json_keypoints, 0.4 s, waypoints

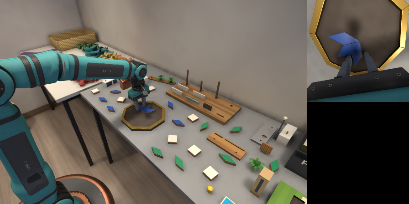R 565 260 35, 0 0 -100, -94 -35 0, 36. Base. Camera 387 -508 637, 25 77 -59, 94 -35 -5
{"arm": {"points": [564.7, 260.4, 154.8, 590.9, 269.7, 34.7, 538.4, 250.1, 34.8]}, "base": [0.0, 0.0, 0.000]}

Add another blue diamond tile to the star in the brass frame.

{"arm": {"points": [548.5, 267.9, 171.0, 575.2, 277.3, 50.9, 520.8, 258.6, 51.1]}, "base": [0.1, -0.1, 0.000]}
